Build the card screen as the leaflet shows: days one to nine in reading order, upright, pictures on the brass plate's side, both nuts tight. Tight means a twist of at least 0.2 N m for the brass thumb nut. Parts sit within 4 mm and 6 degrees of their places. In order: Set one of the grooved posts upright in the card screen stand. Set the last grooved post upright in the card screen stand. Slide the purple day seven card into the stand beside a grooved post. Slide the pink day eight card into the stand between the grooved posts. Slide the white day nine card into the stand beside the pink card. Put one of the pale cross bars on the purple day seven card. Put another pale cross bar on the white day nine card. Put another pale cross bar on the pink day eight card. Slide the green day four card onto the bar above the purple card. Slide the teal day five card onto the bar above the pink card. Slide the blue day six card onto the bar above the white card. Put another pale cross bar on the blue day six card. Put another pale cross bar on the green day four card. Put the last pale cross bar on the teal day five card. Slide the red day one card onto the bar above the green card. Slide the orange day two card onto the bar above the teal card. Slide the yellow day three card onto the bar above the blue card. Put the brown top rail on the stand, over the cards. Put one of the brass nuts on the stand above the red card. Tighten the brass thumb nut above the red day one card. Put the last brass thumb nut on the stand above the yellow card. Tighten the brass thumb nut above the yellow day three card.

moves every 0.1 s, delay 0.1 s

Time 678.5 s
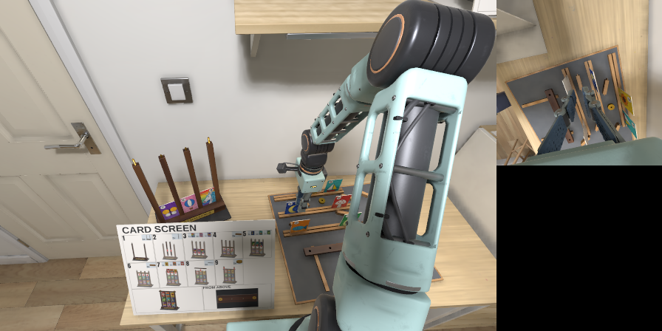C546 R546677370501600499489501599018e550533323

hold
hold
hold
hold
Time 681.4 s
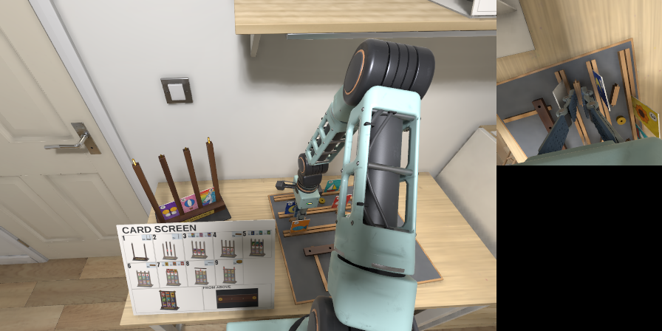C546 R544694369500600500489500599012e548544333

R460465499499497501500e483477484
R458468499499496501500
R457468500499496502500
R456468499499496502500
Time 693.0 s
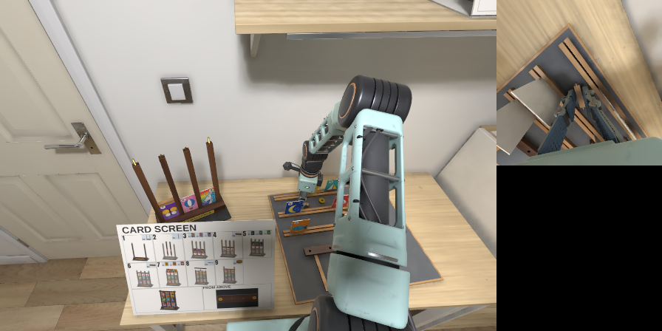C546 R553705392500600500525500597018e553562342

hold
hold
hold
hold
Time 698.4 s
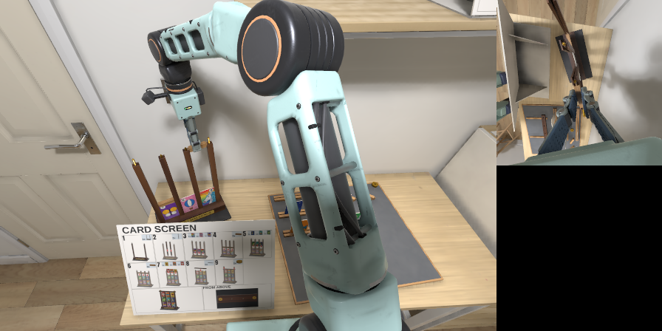C546 R460625388501600501457500590012e512532322

R500500500
hold
R500502500
R500511500
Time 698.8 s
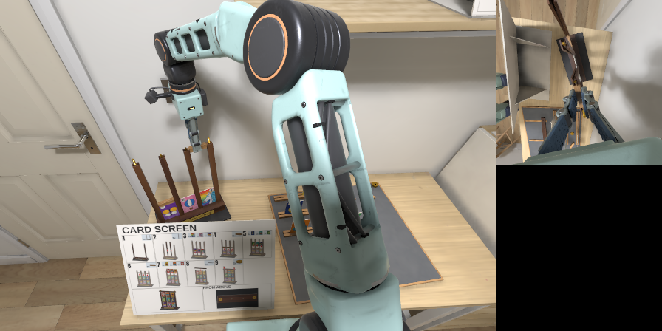C546 R460625388500600500457500590012e512532322

R500522500
R500530500
R500534500
R500535500
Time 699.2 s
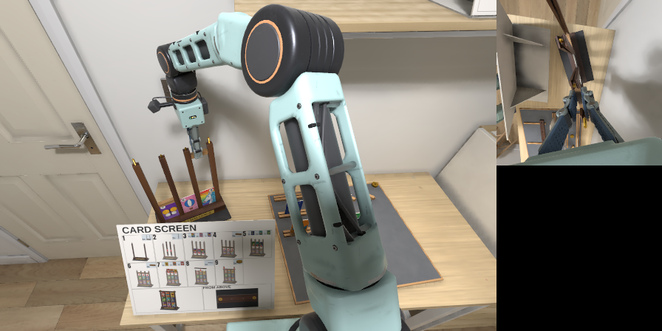C546 R460633388501600500457501590012e511534324

R500534500e499512511
R501531500
R501526500
R500519500
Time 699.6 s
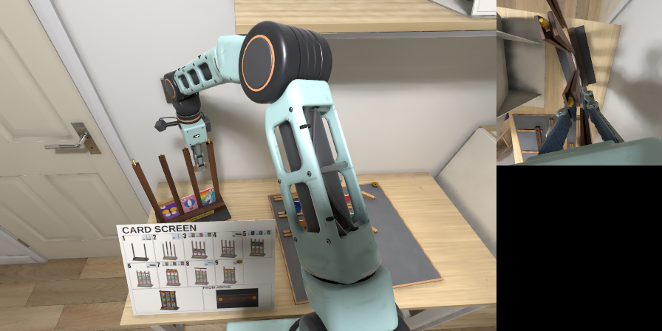C546 R460648388501600500457501590012e510539328

R500512500
hold
R500502500
R500500500
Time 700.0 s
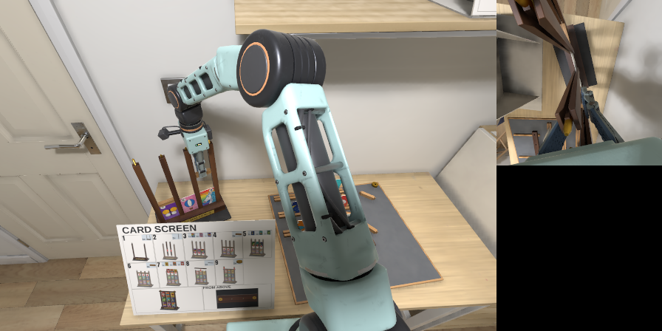C546 R460654388501600500457500590012e510541329

hold
R500499500500500500515
R500500500500500500509
R500500500
hold
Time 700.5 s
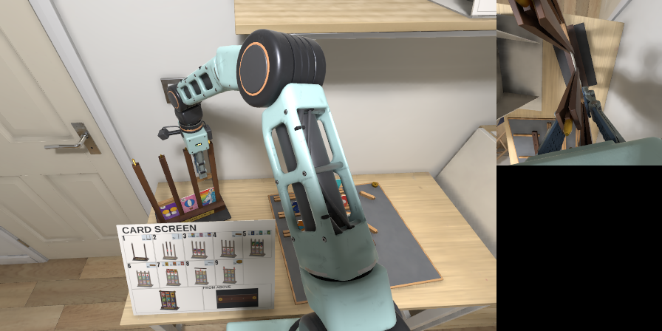C546 R460654388501600500457500590021e510541329

hold
hold
R501489499500501500497
R504478494
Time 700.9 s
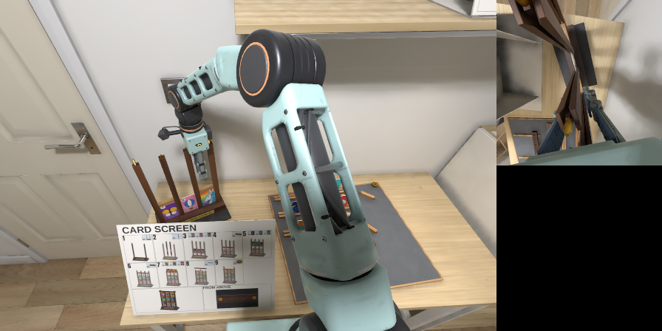C546 R460653388501600500457500590020e510541329

R514478481501504500500
R526487469501507500500
R538495469501508501500
R545502478500507501500e525478481
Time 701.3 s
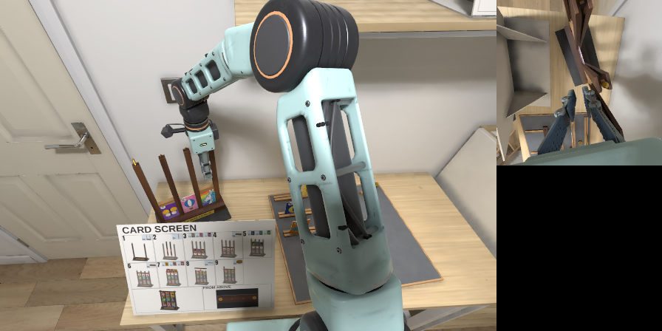C546 R468646379500600502464498593018e514531321

R549508489500507500500e524486488
R551511496500508500500e522491492
R550511499500508500500e520495495
R551512501501508500500e520497497
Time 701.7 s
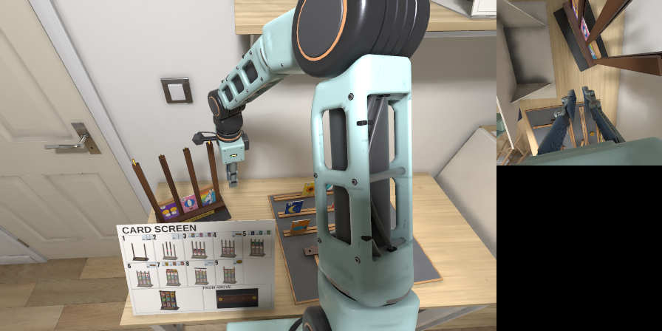C546 R490649374499600503475497597018e524523315

R552514502501508500500
R551514502501508500500
R551514502501508500500
R550513502501507500500
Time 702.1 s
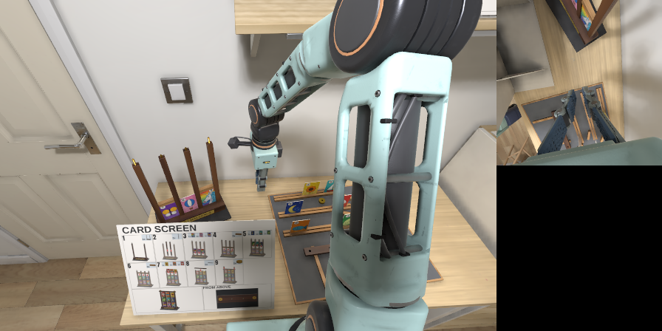C546 R512655375499600505487495599018e533522314

R550514501501507500500
R550514502501508500500
R551513502501508500500
R552513502501508500500e526507503
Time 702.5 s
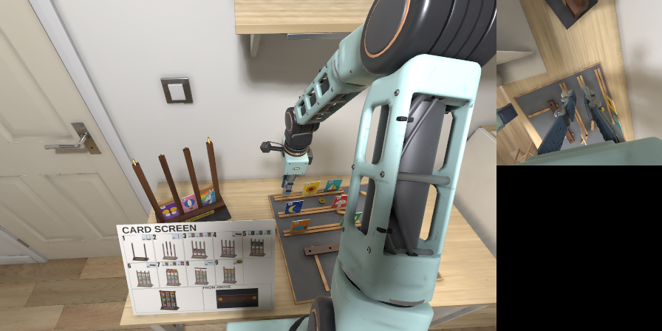C546 R534661376499600506499494600018e542524315

R551512502501508500500e527508502
R552513501501508500500e527509502
R550512501502508500500
R550513501502508500500
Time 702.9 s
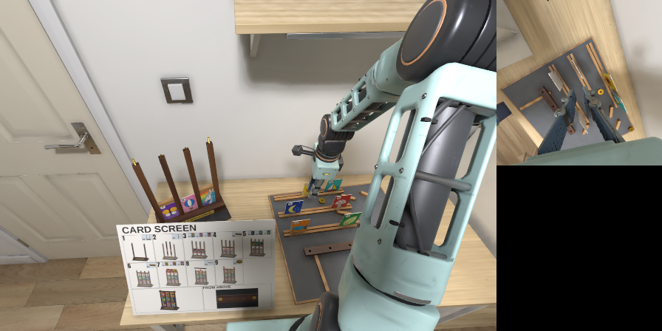C546 R559667376499600508512492599018e556528316

R551513501501508500500
R550512502501507500500
R547512501501504500500
R543511500
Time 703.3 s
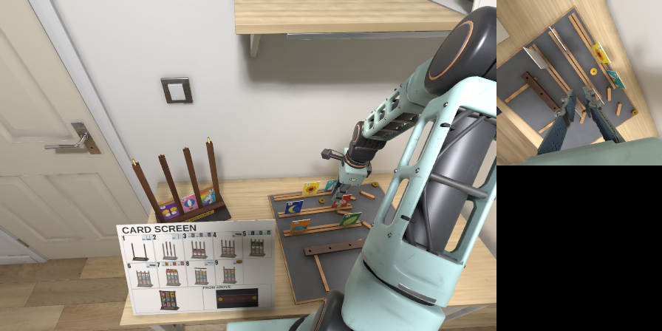C546 R578672377499600509521491597018e565533317

R537509500
R529507501e518511498
R521505501500501499500e514508498
R514503500e508505499
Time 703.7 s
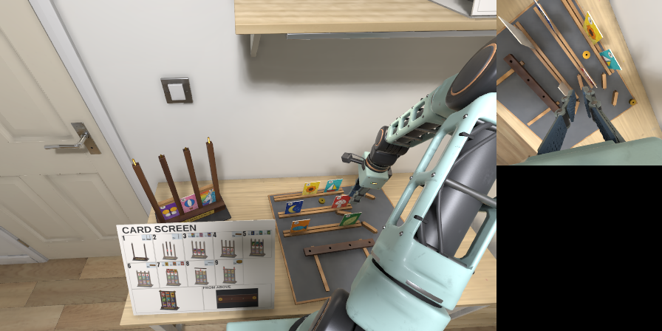C546 R593676377499600510522491597018e575539316

R506502500e502502500
hold
R500500500
hold
hold
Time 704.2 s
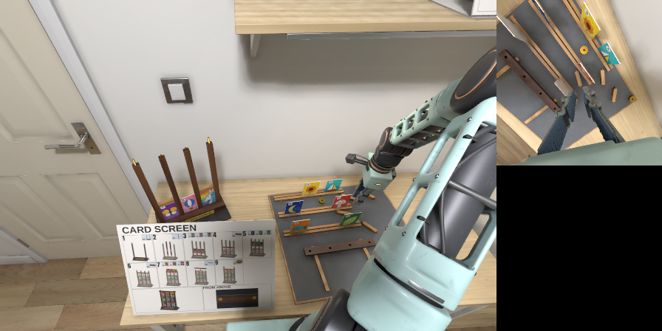C546 R596677377500600510522491597018e577540316

R499511501
R499522502
R499529503500500501500
R499529504
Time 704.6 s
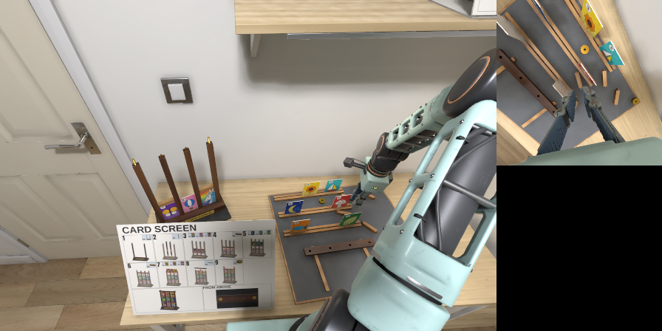C546 R595683378500600510522491597018e578543318

R499529504
R499529503
R500528503
R500526502
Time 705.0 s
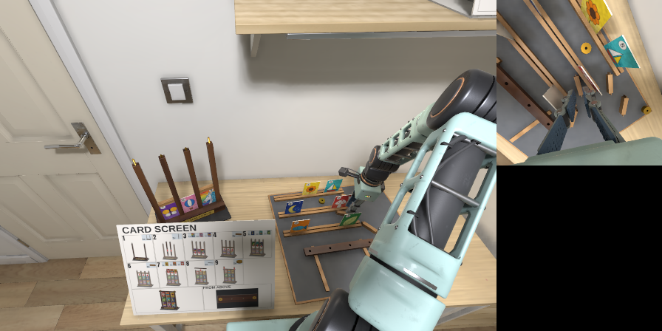C546 R595696379499600509522491597018e580553324

R500519502
R500513501
R500506501
R500502500
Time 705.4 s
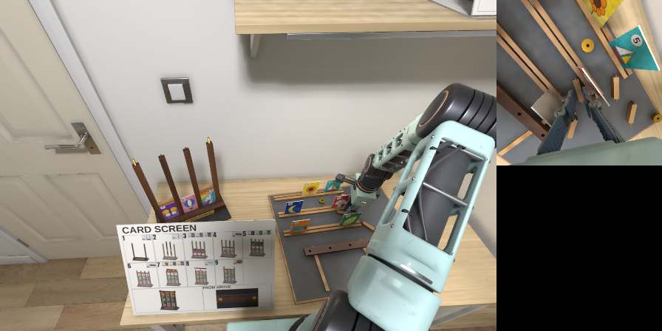C546 R595703380499600510522491597018e581559328

hold
hold
R500501500500500500482
hold
hold
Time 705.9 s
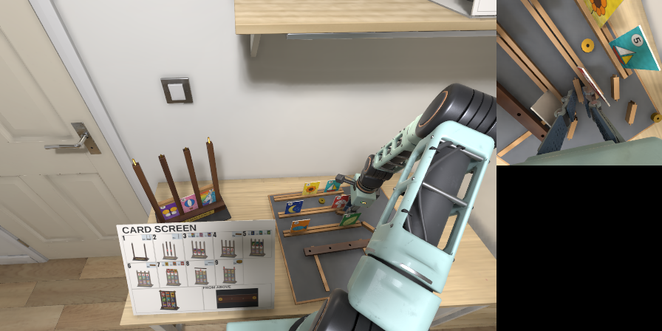C546 R595703380499599510522490597017e581560328

hold
hold
hold
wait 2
R500487499
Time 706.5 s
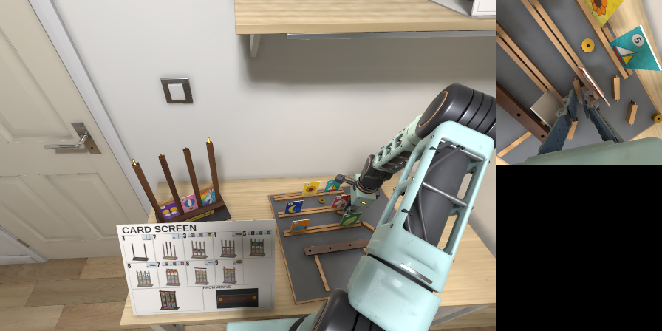C546 R595703380499600510522491597012e581560328

R498473497
R486463494
R472463492
R461466491e475465490
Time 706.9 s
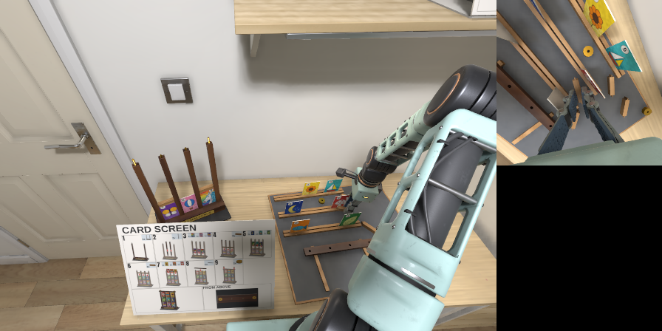C546 R591692378499599511523490597012e578551325

R455470491499499500500e473469491
R453474491499497501500
R451475492498495501500
R450476492498494502500
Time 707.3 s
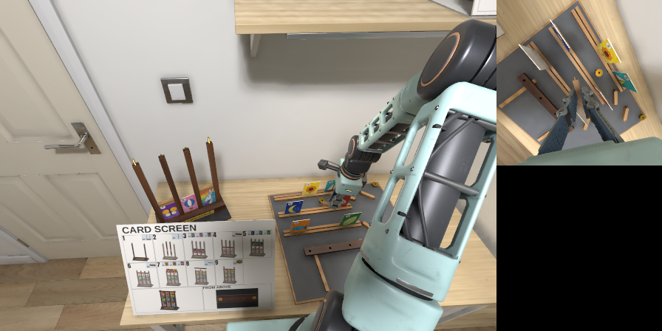C546 R572679374499599510520490598012e566537320

R450476494498493502500
R451477495498493502500
R449477497498493502500
R449478497498493501500
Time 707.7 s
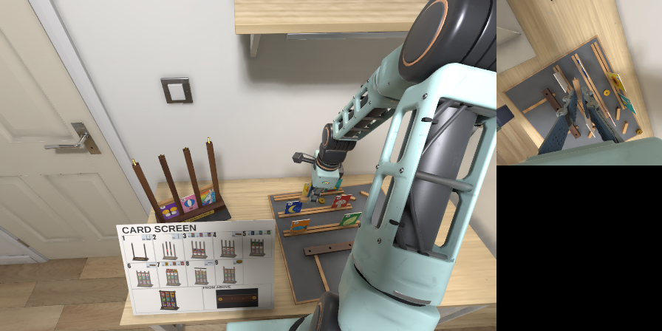C546 R550668371496600508510493599012e554527316

R450479498499493501500e481489491
R449478498499492502500
R450478497498493502500
R448478498498493502500
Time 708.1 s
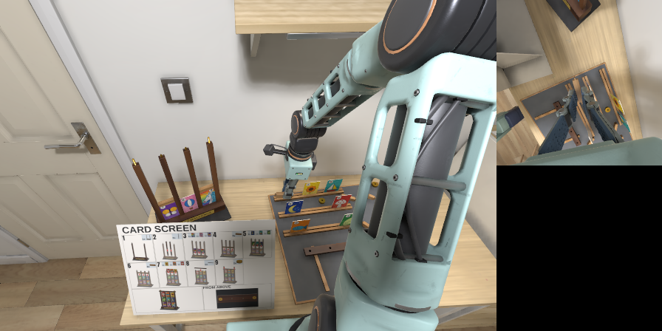C546 R528658370494600506499494600012e545522312

R449479497498493502500
R450478497499493502500
R450477496499493502500
R450478496499493501500
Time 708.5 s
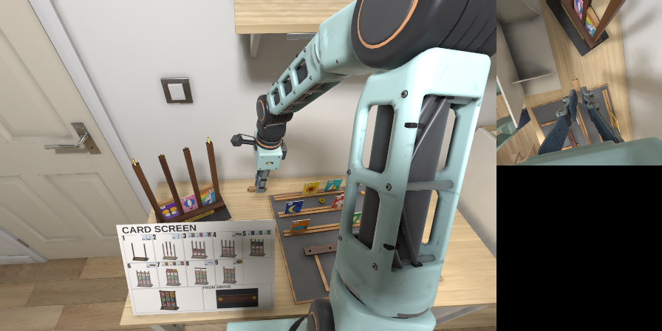C546 R503647369491600502488497599012e534518308

R449477497499493501500e487499499
R449477497498493502500
R452476498498493502500
R451475500498493502500
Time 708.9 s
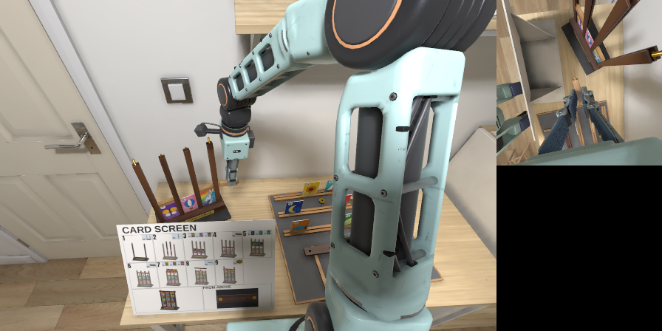C546 R484639368490600499478498598012e530518307

R452473503499493502500
R455471507499493502500
R457468510499493502500
R461469515499493501500
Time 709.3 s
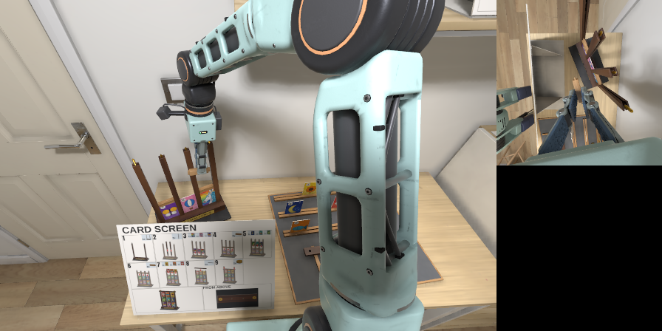C546 R461624370488599496467500594012e521521311

R467472519499494501500
R473479521499495501500
R480487522499496501500
R487495518500497501500
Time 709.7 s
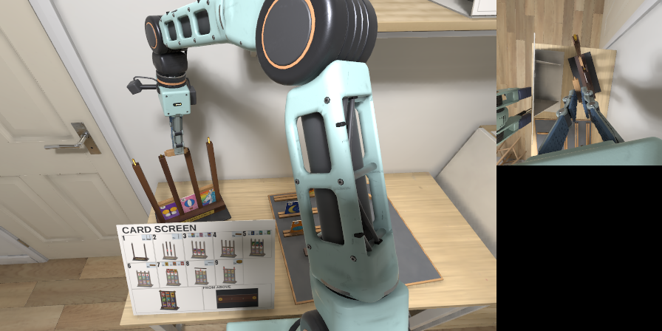C546 R450615377488599493460501591012e516526316

R493499513
R498500507501499501500
R499500502
hold
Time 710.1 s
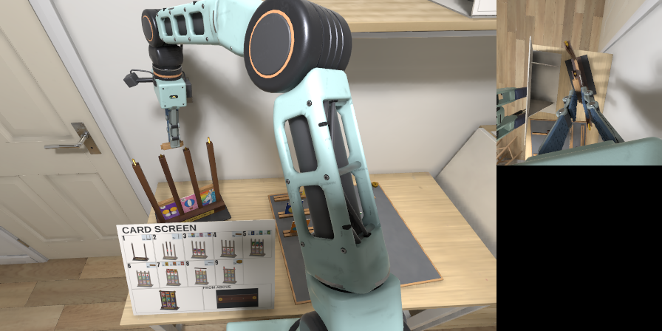C546 R447614382487599493457500590012e513531321

hold
hold
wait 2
R500499499502501501500
R500498499504501502500e509491493
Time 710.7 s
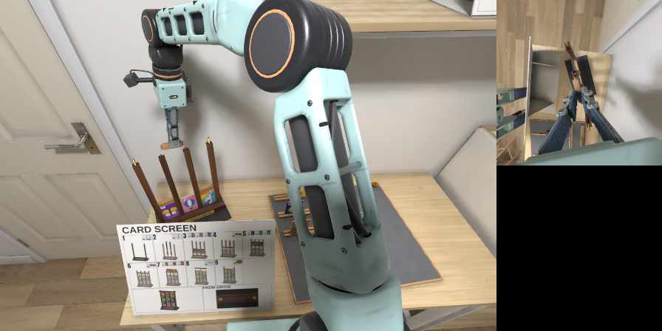C546 R447614382487599494457500590012e513530320

R501499499504501502500
R501501500503501502500
R499501500502500501500
hold
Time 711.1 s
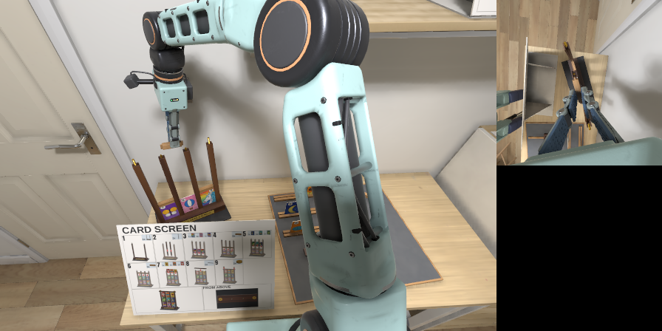C546 R447614382484599499459494591012e516528318

hold
hold
R501500500
hold
hold
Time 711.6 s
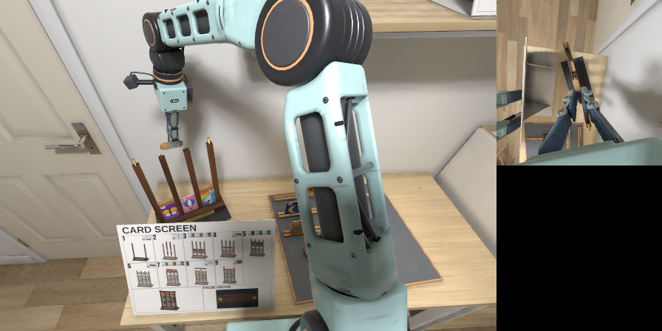C546 R447614382484599500458494591012e516527318

hold
R500505500
R500509500
R500511500
R500509500
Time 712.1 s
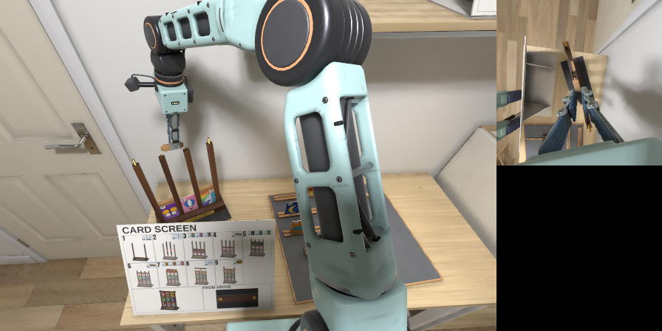C546 R447616382484599499458494591012e516528318

R499508500
R500506500
R501504500
R502503500
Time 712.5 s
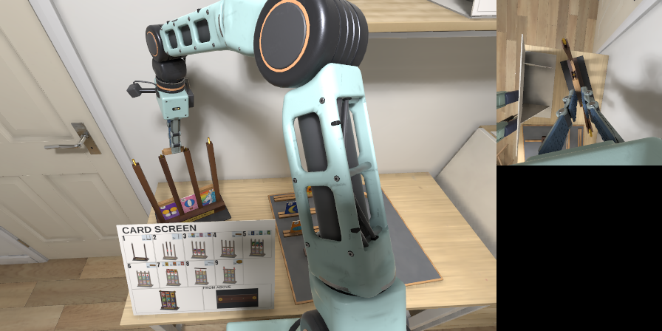C546 R447620382484599499458494591012e515528319

R501503500501500498500
R499504500502500495500
R496506499503500493500
R496507498504500492500
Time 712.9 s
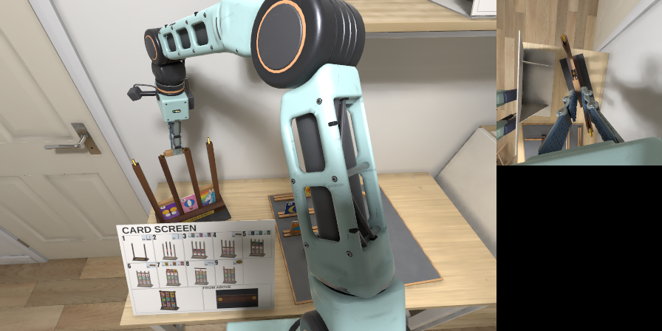C546 R447621382487599501458494591012e514529319

R498504499503500495500
hold
R501500500
hold
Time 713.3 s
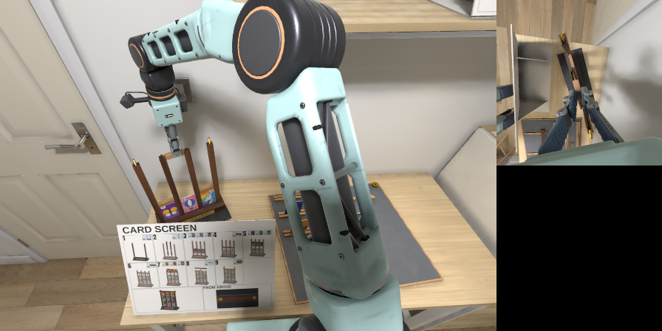C546 R447623381495600505458493590012e510529318

R500502500
R500512500
R500524500
R499532500
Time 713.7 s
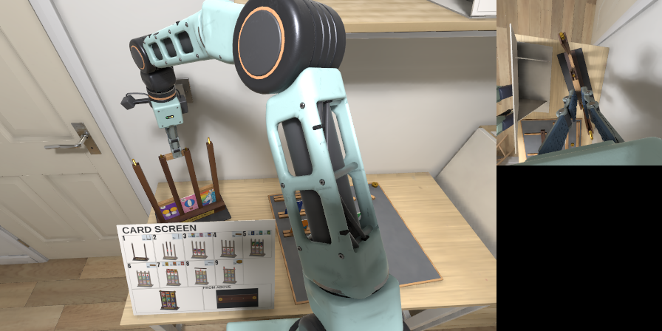C546 R447627381494600504458494590012e509530319

R499535499
R500536499
R501535500e497513511
R500532500e498512511
